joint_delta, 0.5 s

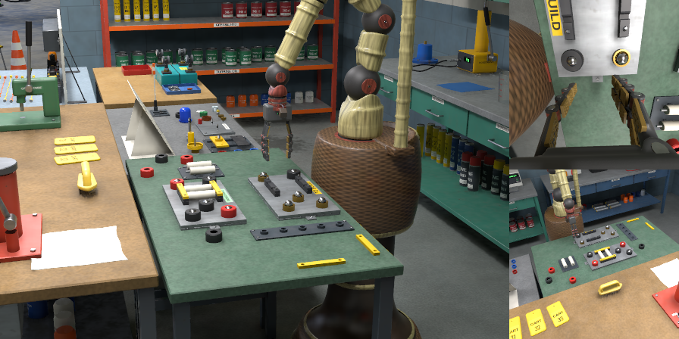R joints 3 -13 41 126 1 26 90, 341 -12 88, 0 0 -100, 100 -5 0, 68. Torso joints 248. Base. Camera 1176 2330 832, -29 -91 -31, -95 31 0

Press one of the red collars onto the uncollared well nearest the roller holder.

R619608478366489546390500 B500500500
